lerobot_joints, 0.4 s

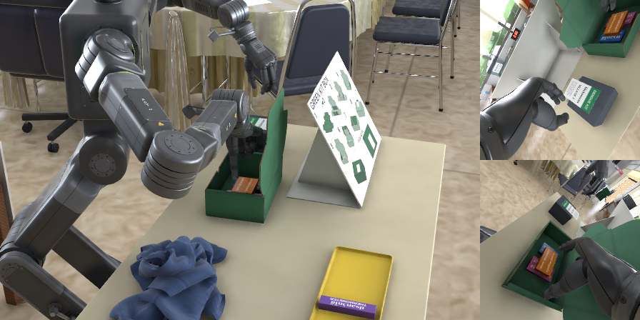R joints 58 61 -76 136 65 -54 -1, 303 -114 119, 6 -2 -100, 28 96 0, 93, tips 15 -7 125, 23 101 126, 6 101 125, -10 40 66, -22 39 59. L joints 75 80 -80 131 71 -55 7, 370 265 173, 6 15 -99, -70 71 7, 26, tips 15 -27 124, 24 -67 125, 6 -67 125, -10 -40 66, -21 -40 60. Torso joints 313. Base. Camera 256 -1557 869, 3 89 -46, 100 -3 0
{"right_j1.pos": 58.0, "right_j2.pos": 60.6, "right_j3.pos": -75.7, "right_j4.pos": 135.7, "right_j5.pos": 64.7, "right_j6.pos": -53.8, "right_j7.pos": -0.8, "right_grip.pos": 96, "right_thumb_x.pos": 15.0, "right_thumb_y.pos": -6.6, "right_thumb_z.pos": 124.6, "right_index_x.pos": 23.4, "right_index_y.pos": 100.5, "right_index_z.pos": 126.0, "right_middle_x.pos": 6.3, "right_middle_y.pos": 101.5, "right_middle_z.pos": 125.5, "right_ring_x.pos": -9.7, "right_ring_y.pos": 39.9, "right_ring_z.pos": 65.6, "right_little_x.pos": -21.5, "right_little_y.pos": 39.4, "right_little_z.pos": 59.4, "left_j1.pos": 74.6, "left_j2.pos": 80.0, "left_j3.pos": -80.0, "left_j4.pos": 131.2, "left_j5.pos": 71.5, "left_j6.pos": -54.7, "left_j7.pos": 6.7, "left_grip.pos": 27, "left_thumb_x.pos": 14.9, "left_thumb_y.pos": -26.6, "left_thumb_z.pos": 124.1, "left_index_x.pos": 23.6, "left_index_y.pos": -67.1, "left_index_z.pos": 125.2, "left_middle_x.pos": 6.4, "left_middle_y.pos": -67.5, "left_middle_z.pos": 125.4, "left_ring_x.pos": -9.7, "left_ring_y.pos": -40.1, "left_ring_z.pos": 66.4, "left_little_x.pos": -21.4, "left_little_y.pos": -39.5, "left_little_z.pos": 59.9, "t1.pos": 313.2, "forward.pos": 0.0, "left.pos": 0.0, "turn_left.pos": 0.0}

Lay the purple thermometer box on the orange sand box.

{"right_j1.pos": 55.1, "right_j2.pos": 83.0, "right_j3.pos": -74.4, "right_j4.pos": 137.3, "right_j5.pos": 84.8, "right_j6.pos": -44.4, "right_j7.pos": -25.2, "right_grip.pos": 72, "right_thumb_x.pos": 15.2, "right_thumb_y.pos": 6.0, "right_thumb_z.pos": 124.5, "right_index_x.pos": 23.3, "right_index_y.pos": 85.7, "right_index_z.pos": 125.8, "right_middle_x.pos": 6.3, "right_middle_y.pos": 87.8, "right_middle_z.pos": 125.5, "right_ring_x.pos": -9.7, "right_ring_y.pos": 39.8, "right_ring_z.pos": 65.6, "right_little_x.pos": -21.3, "right_little_y.pos": 39.4, "right_little_z.pos": 59.5, "left_j1.pos": 74.6, "left_j2.pos": 80.0, "left_j3.pos": -80.0, "left_j4.pos": 131.2, "left_j5.pos": 71.5, "left_j6.pos": -54.7, "left_j7.pos": 6.7, "left_grip.pos": 27, "left_thumb_x.pos": 15.0, "left_thumb_y.pos": -26.4, "left_thumb_z.pos": 124.1, "left_index_x.pos": 23.6, "left_index_y.pos": -67.3, "left_index_z.pos": 125.3, "left_middle_x.pos": 6.6, "left_middle_y.pos": -68.0, "left_middle_z.pos": 124.9, "left_ring_x.pos": -9.7, "left_ring_y.pos": -39.7, "left_ring_z.pos": 65.9, "left_little_x.pos": -21.2, "left_little_y.pos": -39.5, "left_little_z.pos": 60.0, "t1.pos": 313.2, "forward.pos": -0.1, "left.pos": 0.1, "turn_left.pos": 0.0}
